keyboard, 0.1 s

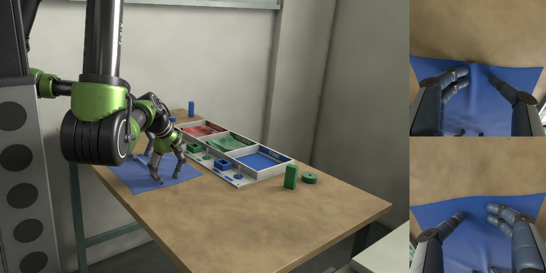R -96 496 951, -1 100 -1, -82 -2 -58, 37, tips 0 -29 145, 12 25 146, -12 25 146. L -209 496 1109, -1 100 -1, 81 1 58, 35, tips 0 28 145, 12 -26 146, -12 -24 146. Base. Camera 513, 1 35 93, 100 -4 0

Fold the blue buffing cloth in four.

R> x3 thumb 0 -2 0 index 0 -1 0 middle 0 -2 0 L> x6 thumb 0 1 0 index 0 2 0 middle 0 2 0
